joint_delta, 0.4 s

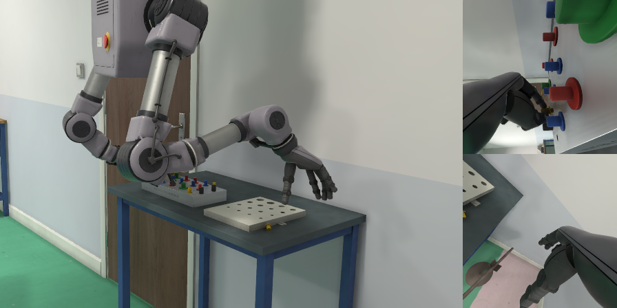R joints -25 12 134 0 -72 0, 335 -329 158, 1 -19 -98, 100 8 -1, 96, tips 15 -12 123, 26 105 124, 5 106 125, -16 106 122, -40 102 103. L joints -29 8 89 -79 -61 59, 250 467 60, -18 82 -54, -90 -36 -25, 1, tips 16 -34 125, 21 -55 126, 5 -44 66, -12 -42 59, -27 -39 53. Torso joints 614. Base. Camera -417 -1373 500, 45 87 -18, 89 -46 3

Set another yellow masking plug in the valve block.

L503497495496501502499t501494499i500506498m500500500r500500499l500500500 B500500500
